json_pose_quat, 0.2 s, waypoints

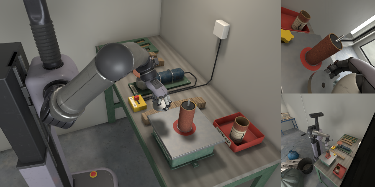R 419 -77 197, 0 0 -100, 55 -84 0, 49, tips 13 8 104, 20 70 105, 5 68 105, -8 34 51. Base. Camera 219 -713 803, 15 75 -64, 98 -19 0
{"arm": {"position": [0.419, -0.077, 0.197], "rotation": [0.000, 0.959, 0.285, 0.001], "gripper": 0.049, "thumb": [0.013, 0.008, 0.104], "index": [0.020, 0.070, 0.105], "middle": [0.005, 0.068, 0.105], "ring": [-0.008, 0.034, 0.051]}, "base": [0.000, 0.000, 0.000]}

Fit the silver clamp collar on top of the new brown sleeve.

{"arm": {"position": [0.447, -0.097, 0.292], "rotation": [0.000, 0.959, 0.285, 0.000], "gripper": 0.034, "thumb": [0.014, 0.024, 0.103], "index": [0.019, 0.064, 0.105], "middle": [0.005, 0.059, 0.103], "ring": [-0.008, 0.034, 0.048]}, "base": [0.000, 0.000, -0.001]}
